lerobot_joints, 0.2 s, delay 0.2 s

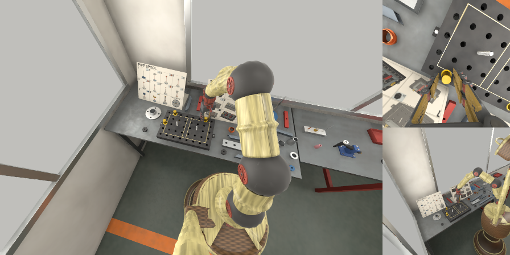R joints -12 22 31 90 0 37 -7, 591 121 70, 0 0 -100, -33 94 0, 40. Torso joints 237. Base. Camera 45 198 891, 49 3 -87, 7 -100 0
{"j1.pos": -12.2, "j2.pos": 22.1, "j3.pos": 31.1, "j4.pos": 89.8, "j5.pos": -0.3, "j6.pos": 37.0, "j7.pos": -7.0, "grip.pos": 31, "t1.pos": 237.0, "forward.pos": 0.0, "left.pos": 0.0, "turn_left.pos": 0.0}

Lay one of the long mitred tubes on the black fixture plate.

{"j1.pos": -11.5, "j2.pos": 18.4, "j3.pos": 29.6, "j4.pos": 91.4, "j5.pos": -0.4, "j6.pos": 40.6, "j7.pos": -5.9, "grip.pos": 34, "t1.pos": 237.1, "forward.pos": 0.0, "left.pos": -0.1, "turn_left.pos": 0.0}
